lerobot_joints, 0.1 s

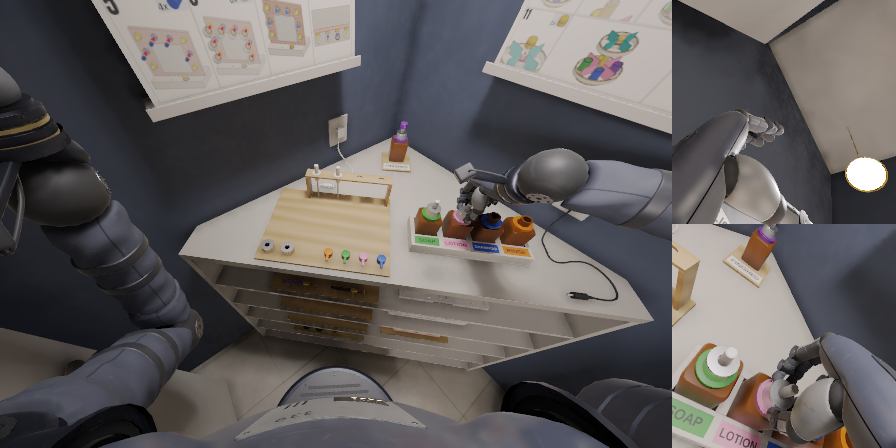R joints 110 77 -113 130 -125 71 -107, 469 -324 988, 0 0 -100, 97 -24 0, 25, tips 14 27 124, 24 67 126, 7 68 125, -10 40 63, -21 39 57. L joints 31 13 8 141 -27 1 108, 343 219 1435, 32 -63 70, 21 -68 -71, 96, tips 15 12 123, 21 -106 124, 4 -106 125, -13 -107 122, -28 -104 102. Torso joints 688. Camera 125 -4 1393, 62 -3 -78, -4 -100 0
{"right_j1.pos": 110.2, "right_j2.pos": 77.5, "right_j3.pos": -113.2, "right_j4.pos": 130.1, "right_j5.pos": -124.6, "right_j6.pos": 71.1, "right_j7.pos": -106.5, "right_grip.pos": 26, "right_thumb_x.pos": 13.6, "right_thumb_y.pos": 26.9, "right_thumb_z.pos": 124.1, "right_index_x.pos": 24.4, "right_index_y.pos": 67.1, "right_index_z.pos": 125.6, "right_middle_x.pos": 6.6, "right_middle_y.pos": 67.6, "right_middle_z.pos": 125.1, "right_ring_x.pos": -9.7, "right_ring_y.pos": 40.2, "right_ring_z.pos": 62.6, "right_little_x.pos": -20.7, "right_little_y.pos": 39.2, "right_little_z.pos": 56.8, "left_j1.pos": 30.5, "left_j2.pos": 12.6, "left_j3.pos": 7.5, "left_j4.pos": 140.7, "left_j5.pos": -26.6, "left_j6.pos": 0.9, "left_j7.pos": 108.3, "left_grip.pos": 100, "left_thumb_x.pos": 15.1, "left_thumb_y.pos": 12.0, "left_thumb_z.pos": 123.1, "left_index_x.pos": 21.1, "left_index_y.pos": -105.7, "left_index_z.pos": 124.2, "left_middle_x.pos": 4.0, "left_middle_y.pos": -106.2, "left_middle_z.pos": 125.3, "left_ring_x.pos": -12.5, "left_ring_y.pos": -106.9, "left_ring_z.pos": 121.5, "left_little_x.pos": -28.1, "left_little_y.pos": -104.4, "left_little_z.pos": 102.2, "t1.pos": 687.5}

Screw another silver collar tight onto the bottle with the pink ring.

{"right_j1.pos": 106.6, "right_j2.pos": 67.1, "right_j3.pos": -110.0, "right_j4.pos": 128.5, "right_j5.pos": -124.2, "right_j6.pos": 90.9, "right_j7.pos": -76.1, "right_grip.pos": 11, "right_thumb_x.pos": 16.5, "right_thumb_y.pos": 45.0, "right_thumb_z.pos": 119.4, "right_index_x.pos": 22.7, "right_index_y.pos": 56.9, "right_index_z.pos": 122.9, "right_middle_x.pos": 6.3, "right_middle_y.pos": 59.1, "right_middle_z.pos": 122.2, "right_ring_x.pos": -9.7, "right_ring_y.pos": 40.3, "right_ring_z.pos": 60.3, "right_little_x.pos": -19.9, "right_little_y.pos": 39.1, "right_little_z.pos": 54.5, "left_j1.pos": 30.6, "left_j2.pos": 12.6, "left_j3.pos": 7.5, "left_j4.pos": 140.6, "left_j5.pos": -26.6, "left_j6.pos": 0.9, "left_j7.pos": 108.3, "left_grip.pos": 100, "left_thumb_x.pos": 15.1, "left_thumb_y.pos": 12.0, "left_thumb_z.pos": 123.1, "left_index_x.pos": 21.1, "left_index_y.pos": -105.6, "left_index_z.pos": 124.2, "left_middle_x.pos": 4.0, "left_middle_y.pos": -106.2, "left_middle_z.pos": 125.3, "left_ring_x.pos": -12.5, "left_ring_y.pos": -106.9, "left_ring_z.pos": 121.5, "left_little_x.pos": -28.1, "left_little_y.pos": -104.4, "left_little_z.pos": 102.2, "t1.pos": 687.3}
